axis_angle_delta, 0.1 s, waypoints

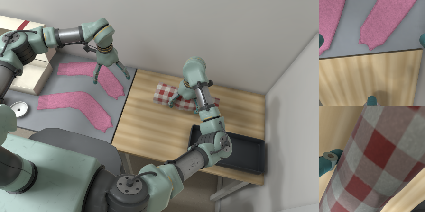R 541 -299 105, 1 0 -100, -100 1 -1, 107, tips 0 -52 147, 55 35 146, -56 36 146. L 562 53 165, 0 0 -100, 90 43 0, 142, tips 0 82 146, 71 -41 146, -71 -41 146. Base. Camera -6 -287 1010, 48 9 -87, 26 -97 4

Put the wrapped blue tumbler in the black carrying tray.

right position: -5.4 -8.3 -0.1; rotation: -0.37 0.26 -0.89 0.9; gripper: 9.1; thumb: 0.0 0.6 0.0; index: 0.1 -0.3 0.1; middle: 0.1 -0.4 0.1
left position: 0.0 0.0 0.0; thumb: 0.0 0.0 0.0; index: 0.0 0.0 0.0; middle: 0.1 0.0 0.0
base: 0.0 0.0 0.0
